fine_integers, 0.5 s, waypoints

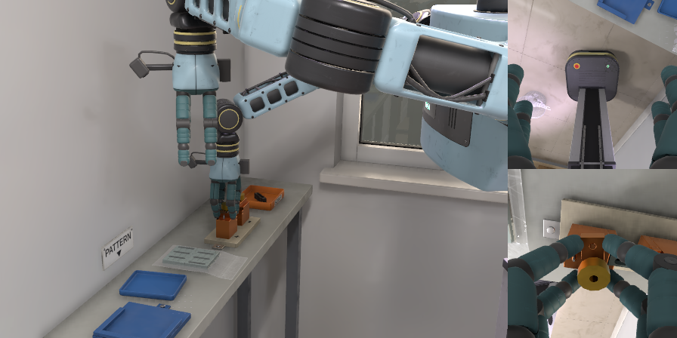R 426 -471 70, 0 0 -100, -23 -97 0, 14, tips 19 -15 130, 19 16 130, -19 15 131, -19 -15 130. L 485 1 359, 0 0 -100, 0 -100 0, 112, tips 19 66 131, 19 -66 131, -19 -66 131, -19 66 131. Base. Camera 478 938 618, -8 -95 -30, -100 8 1
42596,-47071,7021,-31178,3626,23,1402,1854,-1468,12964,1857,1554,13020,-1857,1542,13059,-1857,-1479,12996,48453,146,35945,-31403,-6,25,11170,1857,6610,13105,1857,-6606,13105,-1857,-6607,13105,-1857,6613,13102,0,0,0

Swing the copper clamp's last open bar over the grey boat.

42553,-46967,7792,-31351,-860,81,0,1854,221,12147,1857,-1347,11479,-1857,-1459,11402,-1857,1332,11547,48462,121,35957,-31403,-3,31,11170,1857,6610,13105,1857,-6606,13105,-1857,-6607,13105,-1857,6613,13102,-5,35,4
